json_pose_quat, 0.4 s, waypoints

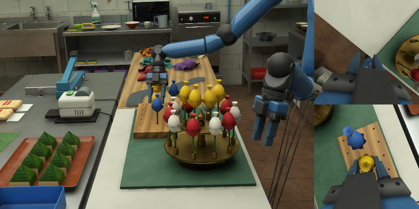R 665 -133 129, 8 49 -87, 99 -17 -1, 46. L 333 502 218, 21 12 -97, 50 -87 0, 38. Base. Camera 605 1625 738, 3 -94 -34, -100 -2 -4
{"right": {"position": [0.665, -0.133, 0.129], "rotation": [0.169, -0.740, -0.621, -0.197], "gripper": 0.046}, "left": {"position": [0.333, 0.502, 0.218], "rotation": [0.031, -0.959, -0.256, -0.119], "gripper": 0.038}, "base": [0.000, 0.000, 0.000]}

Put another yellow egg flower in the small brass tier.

{"right": {"position": [0.660, -0.128, 0.181], "rotation": [0.169, -0.739, -0.622, -0.197], "gripper": 0.041}}
